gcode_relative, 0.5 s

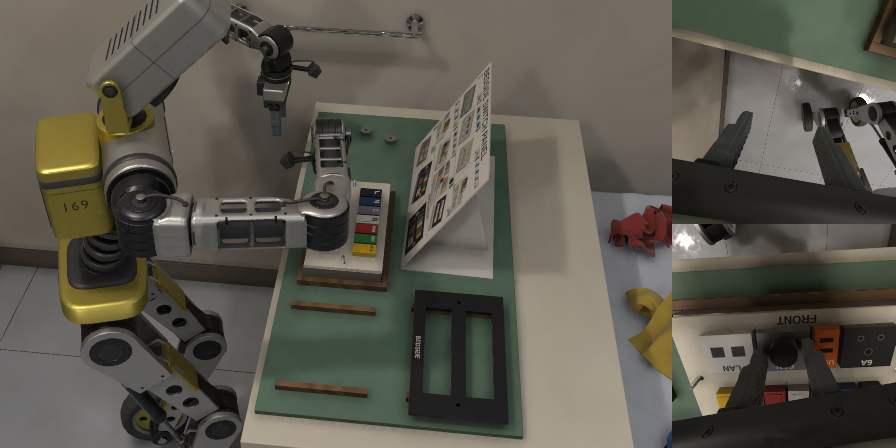R 418 3 90, 0 0 -100, 17 99 0, 36. L 370 300 130, 0 0 -100, -34 -94 0, 65. Base. Camera 99 -1337 1311, 18 72 -67, 97 -24 1

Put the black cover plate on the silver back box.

T1 G91 G1 X16.5 Y-37.4 Z38.9 A0.0 B0.0 C4.7 S36.5
